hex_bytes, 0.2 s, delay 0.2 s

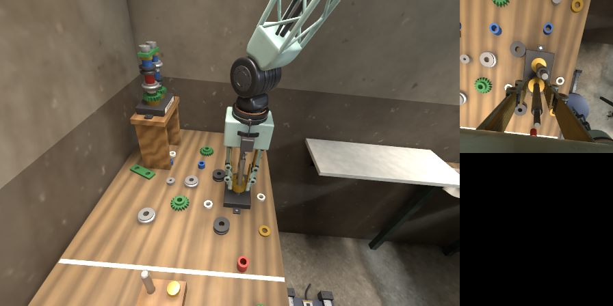R 70 483 467, 0 100 0, 100 0 -5, 43. Base. Camera 566, 5 62 78, 100 -8 0

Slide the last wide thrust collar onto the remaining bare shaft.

800801846800800800ACF800800800
